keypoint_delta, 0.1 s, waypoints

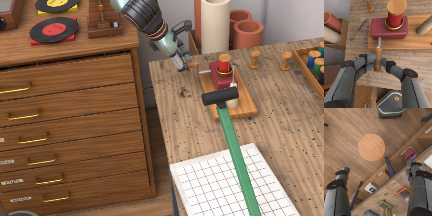R -257 461 149, 0 100 0, 60 0 80, 126, tips 0 -75 146, 12 74 147, -12 74 147. L 17 675 962, 44 87 24, 14 20 -97, 10, tips 0 14 143, 12 -12 145, -12 -15 146. Camera 1624, -5 66 75, 100 7 0

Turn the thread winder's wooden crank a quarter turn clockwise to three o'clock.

R500500500500500499500500499 L504502477499499508501502491t500496499i500502500m500507498
